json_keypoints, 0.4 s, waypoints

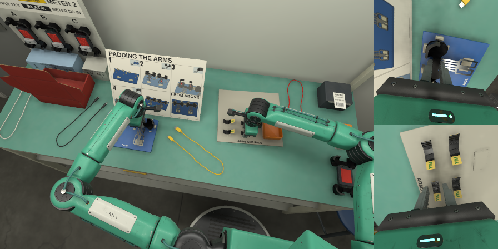R 563 97 36, -1 0 -100, 99 11 -1, 34. L 507 567 43, -1 0 -100, -100 -3 1, 17. Base. Camera 145 271 996, 38 9 -92, 20 -98 -1
{"right": {"points": [564.0, 96.3, 156.0, 536.1, 93.8, 36.2, 589.3, 99.5, 35.7]}, "left": {"points": [508.3, 566.8, 163.3, 488.8, 566.5, 43.5, 525.6, 567.6, 43.2]}, "base": [0.0, 0.0, 0.000]}

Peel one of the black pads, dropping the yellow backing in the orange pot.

{"right": {"points": [564.0, 95.7, 139.0, 542.5, 93.8, 19.2, 582.7, 98.4, 18.8]}, "left": {"points": [508.2, 566.6, 147.4, 497.3, 566.5, 27.5, 517.2, 567.1, 27.4]}, "base": [0.0, -0.2, 0.000]}
